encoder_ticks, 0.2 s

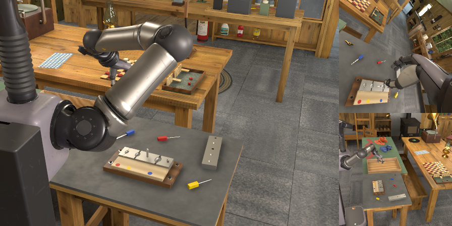R joints 144 38 58 125 92 85 -69, 429 -97 289, 0 1 -100, 83 -56 0, 33, tips 13 16 105, 20 60 106, 5 62 105, -8 34 55. Torso joints 816. Base. Camera -605 -501 816, 85 20 -49, 24 -97 3
3686,2484,2709,3473,3090,3016,1260,33,13,16,105,20,60,106,5,62,105,-8,34,55,816,0,0,2048

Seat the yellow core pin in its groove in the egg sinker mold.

3678,2512,2620,3520,3081,3078,1462,29,13,19,105,20,58,105,5,58,105,-8,33,56,816,0,0,2048
